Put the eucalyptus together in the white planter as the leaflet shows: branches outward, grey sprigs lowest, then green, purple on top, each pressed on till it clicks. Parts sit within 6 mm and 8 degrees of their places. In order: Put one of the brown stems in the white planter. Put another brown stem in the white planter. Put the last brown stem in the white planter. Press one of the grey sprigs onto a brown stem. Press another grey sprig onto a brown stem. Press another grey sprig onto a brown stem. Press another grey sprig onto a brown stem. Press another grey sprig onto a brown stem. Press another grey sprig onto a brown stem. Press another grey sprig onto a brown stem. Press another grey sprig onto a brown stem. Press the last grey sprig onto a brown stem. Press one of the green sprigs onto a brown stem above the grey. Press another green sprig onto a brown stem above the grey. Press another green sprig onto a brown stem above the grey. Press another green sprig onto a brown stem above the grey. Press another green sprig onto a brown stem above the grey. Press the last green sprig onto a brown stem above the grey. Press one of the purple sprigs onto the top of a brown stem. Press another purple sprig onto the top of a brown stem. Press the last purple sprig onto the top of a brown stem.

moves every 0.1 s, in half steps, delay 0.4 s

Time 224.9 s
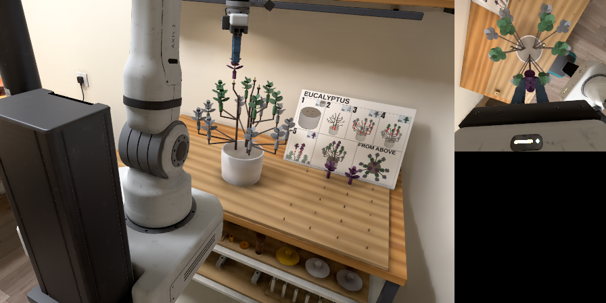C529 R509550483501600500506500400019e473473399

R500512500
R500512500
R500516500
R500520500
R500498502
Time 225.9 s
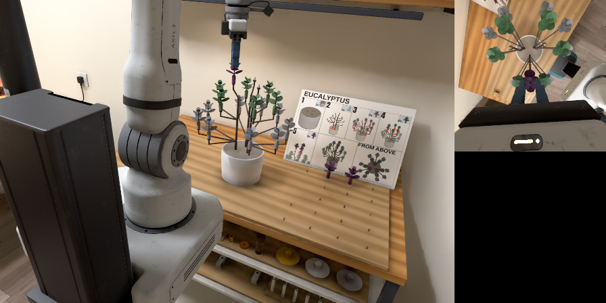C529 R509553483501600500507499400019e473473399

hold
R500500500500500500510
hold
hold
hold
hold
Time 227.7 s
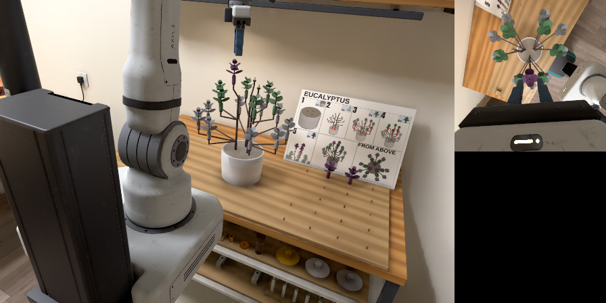C529 R513544483501600500505500400029e474473399

R602558495500514500500
R596568495500514500500
R592574496500512498500
R587580495500512498500
R585582495500512498500
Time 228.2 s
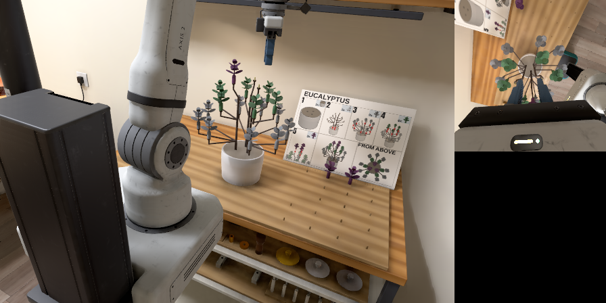C529 R538553482500600500493500400029e484476408

R583582496500512498500
R583582496501512498500
R581584496502510500500
R581584496502510500500
R581586496500510498500
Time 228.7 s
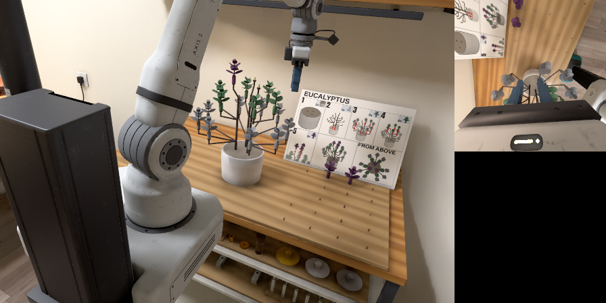C529 R560572481501600499482499402029e499483418

R583584494500512498500
R583584494500512498500
R583584496500512500500
R583584496500512500500
R583582496501512498500
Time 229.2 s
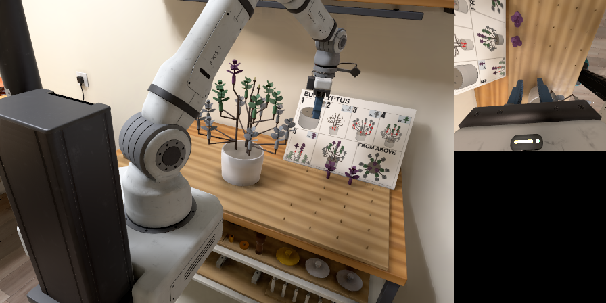C529 R581594480501600499473500404029e517494426

R583580496501512498500
R583578496501510498500
R581576496500510500500
R578570497500510500500
R561554497500508498500
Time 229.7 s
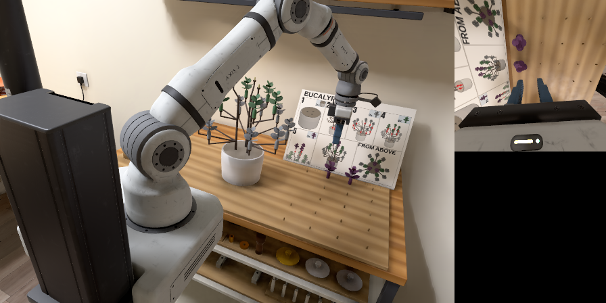C529 R604616479501600500462500407029e534513431

R543538498501506498500
R520518499
R508506500
R500500502
hold
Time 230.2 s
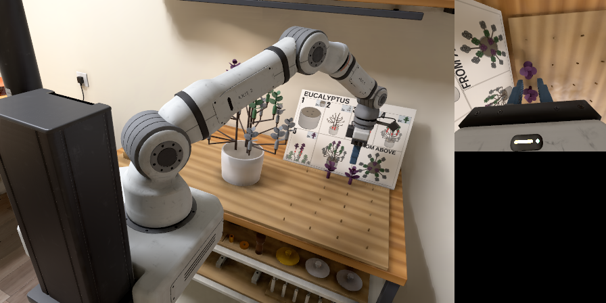C529 R619630479500600499456500410029e546533434

hold
hold
R500508498
R500518498
R500530498
R500532500
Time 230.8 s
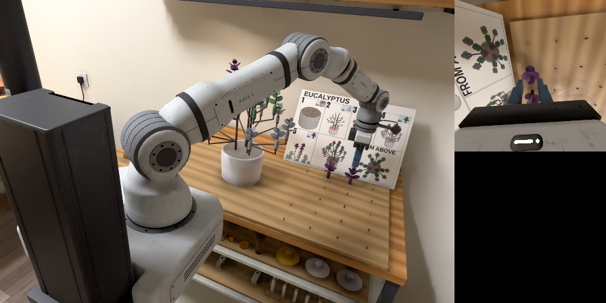C529 R620631479501600500456500410029e547534434

R500530500
R500522500
R500510500
R500504500
hold
